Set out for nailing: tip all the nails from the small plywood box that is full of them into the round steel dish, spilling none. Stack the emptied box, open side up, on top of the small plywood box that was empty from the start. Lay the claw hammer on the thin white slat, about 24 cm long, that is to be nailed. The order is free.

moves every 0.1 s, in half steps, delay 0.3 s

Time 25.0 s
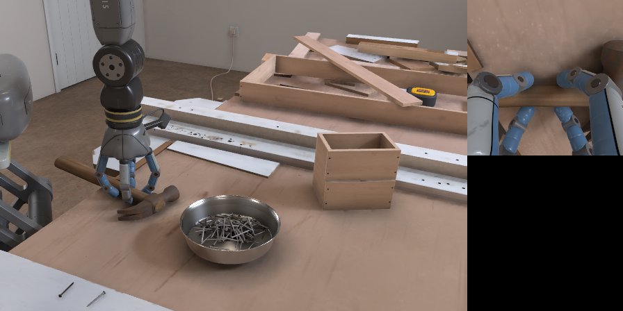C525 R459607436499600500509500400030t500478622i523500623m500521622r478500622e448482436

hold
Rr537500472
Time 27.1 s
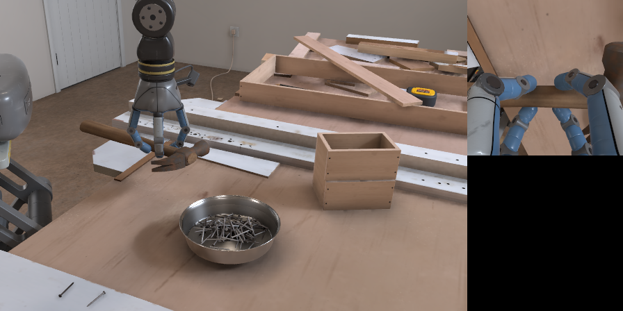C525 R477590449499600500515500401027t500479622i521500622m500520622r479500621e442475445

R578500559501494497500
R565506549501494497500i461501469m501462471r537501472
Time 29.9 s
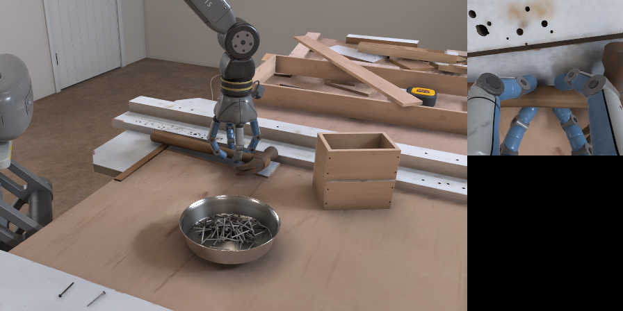C525 R505605469499600500522500402027t500479622i521500622m500520622r479500621e455503456

R497494499i461502469m502463471r537502472
Ri461502469m502463472r537502472
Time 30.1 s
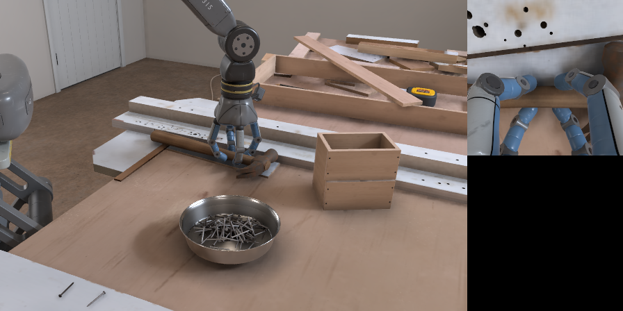C525 R505606469499600500522500402027t500480622i521500622m500520622r479500621e455504456

Ri461502469m502463472r537502472
Ri461502469m502463472r537502472
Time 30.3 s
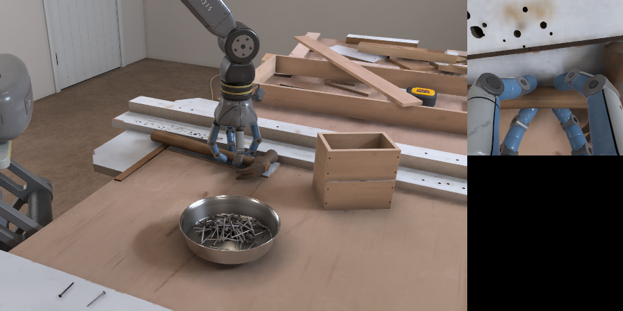C525 R505606469499600500522500402027t500480622i521500622m500520622r479500621e455504456

Ri461502469m502463472r537502472
Ri461502469m502463472r537502472
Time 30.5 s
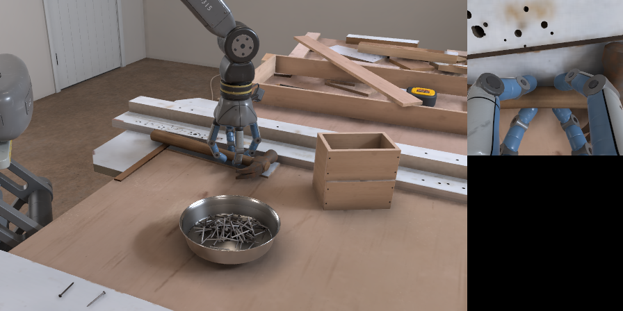C525 R505606469499600500522500402027t500480622i521500622m500520622r479500621e455504456

R499498498t500519490i471502483m501473485r527502485
Rt500505498i492501497m500493497r507501497
Rt500498500i501500500m500501500r499500500
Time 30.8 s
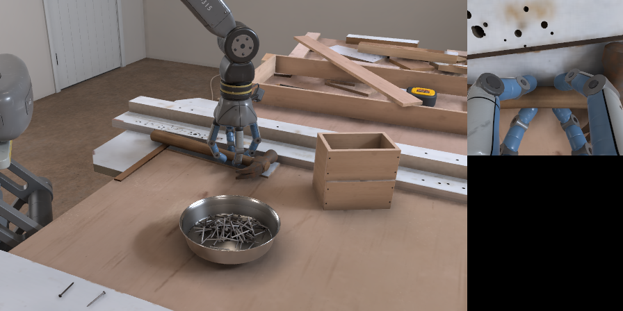C525 R505606469499600500522500402027t500480622i521500622m500520622r479500621e455504456

R499498498500498500500t500497500i503500500m500503500r497500500
Rt500494500i507500500m500507500r494500500
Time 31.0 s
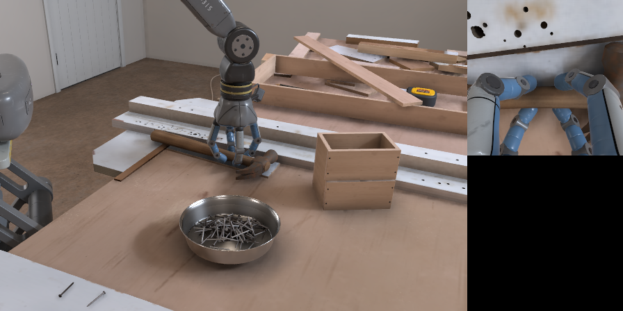C525 R505605469499600500522500402029t500479622i522500623m500521622r479500622e455504456

Rt500490501i510500500m500510500r491500501
Rt500490501i509500500m500511500r490500501
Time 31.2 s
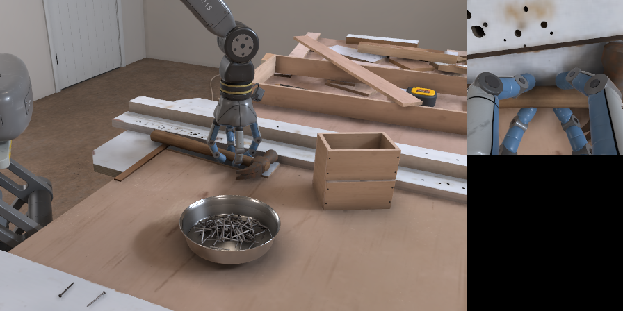C525 R505605469499600500522500403033t500476622i524500623m500523623r477500622e455504456

Rt500495501i505500500m500506500r494500501
Rt500499500i501500500m500502500r498500500
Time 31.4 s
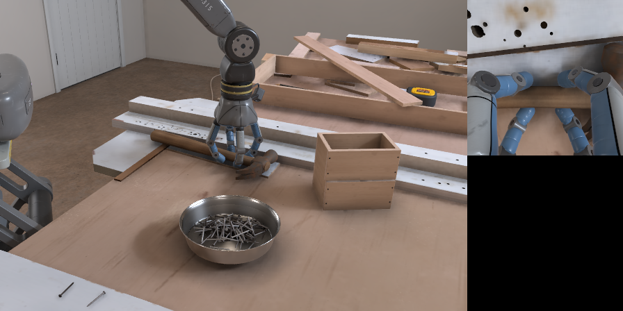C525 R505606469499600500523500403042t500472622i528500623m500527623r473500622e455504456

hold
R497490499t500497500i504500500m500503500r496500500
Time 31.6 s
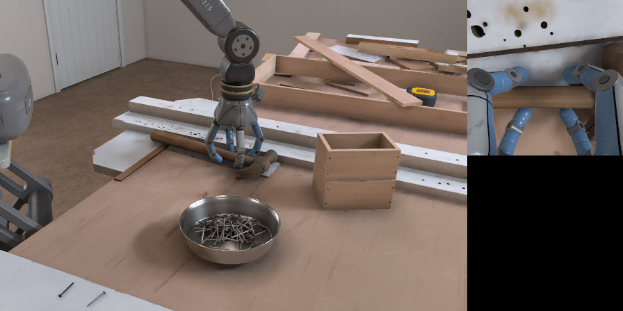C525 R505606469499600500523500403053t500466623i533500623m500533623r467500623e455504456

R497468499i504500500
R495442498
R490418496
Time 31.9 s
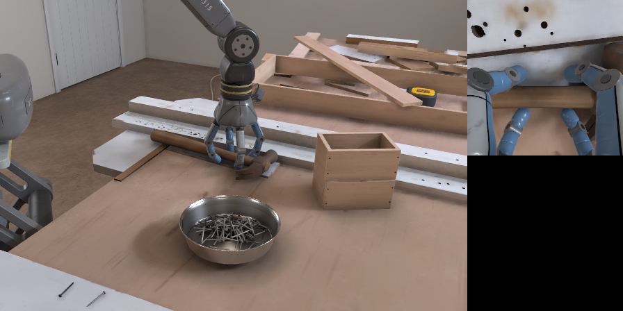C525 R505605469499600500523500403053t500467623i533500623m500533623r467500623e455503456

R483406494t500499500
R475410491
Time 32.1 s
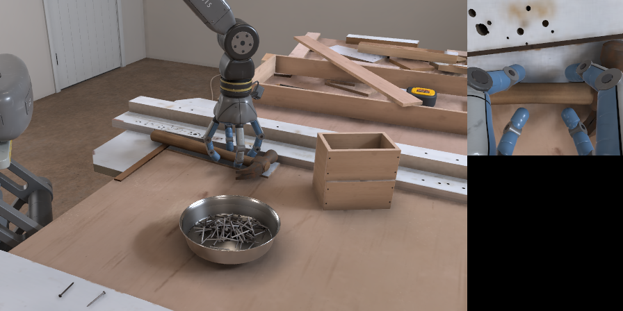C525 R505601469500600500523500403058t500464623i536500623m500536623r464500623e453498456

R470420491
R470434491
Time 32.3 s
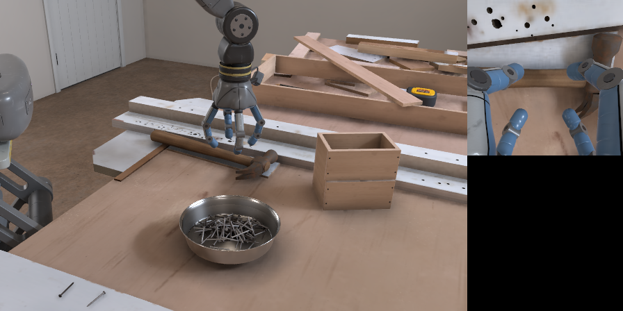C525 R503592469500600500523500403059t500464623i537500623m500536623r464500623e450490455

R473452492
R484476493
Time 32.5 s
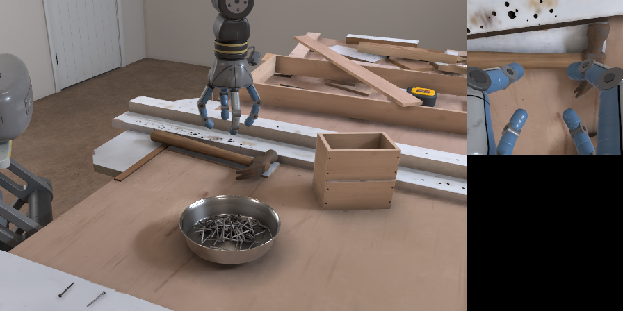C525 R501582468500600500523500403060t500463623i537500623m500536623r463500623e446483454

hold
hold
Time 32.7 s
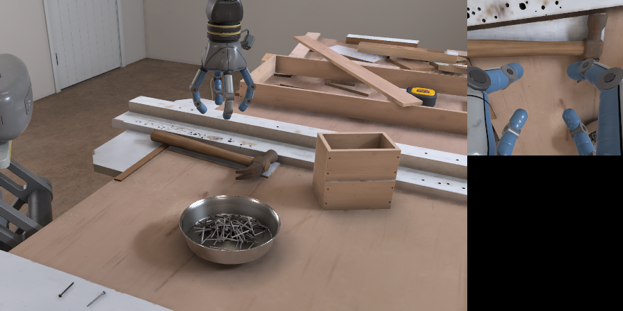C525 R497576467500600500523500403060t500463623i537500623m500536623r463500623e443478453

hold
hold
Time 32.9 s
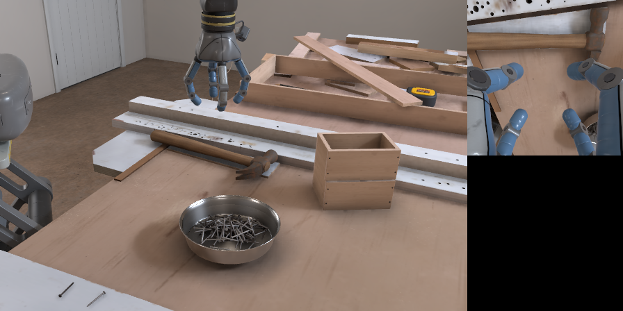C525 R496574467500600500523500403060t500463623i537500623m500536623r463500623e443478453

hold
hold
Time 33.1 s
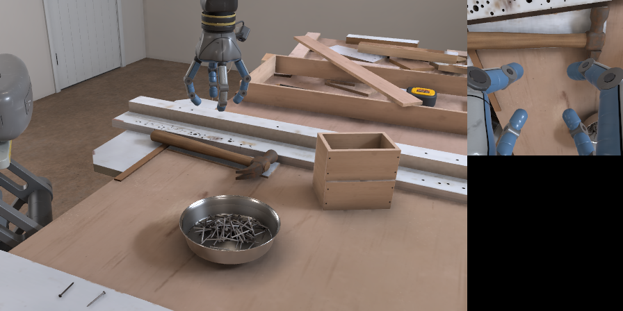C525 R496574467499600500522500403060t500463623i537500623m500536623r463500623e443478453

hold
hold
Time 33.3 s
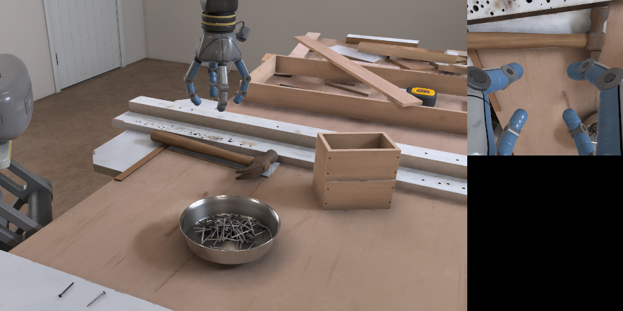C525 R496574467499600500522500403060t500463623i537500623m500536623r463500623e443478453

hold
hold
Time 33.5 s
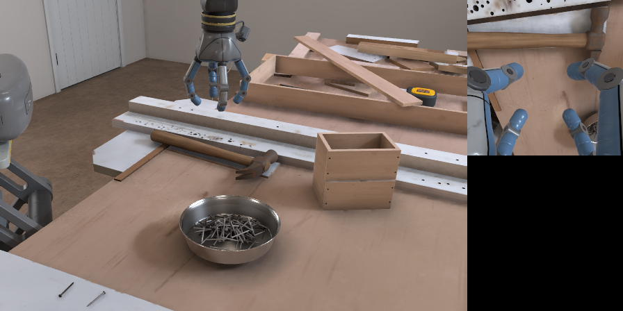C525 R496574467499600500522500403060t500463623i537500623m500536623r463500623e443478453

hold
hold
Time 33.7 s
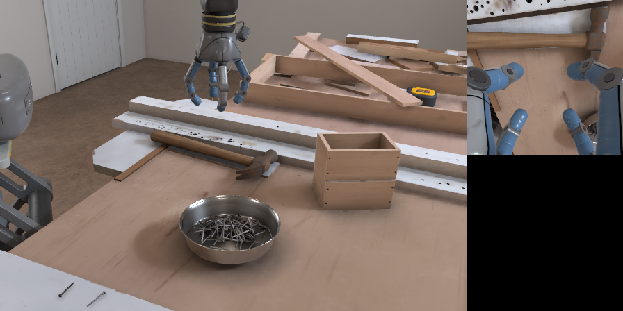C525 R496574467499600500522500403060t500463623i537500623m500536623r463500623e443478453

hold
hold
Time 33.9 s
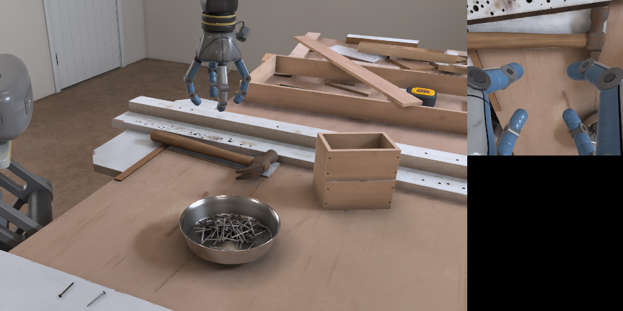C525 R496574467499600500522500403060t500463623i537500623m500536623r463500623e443478453

done
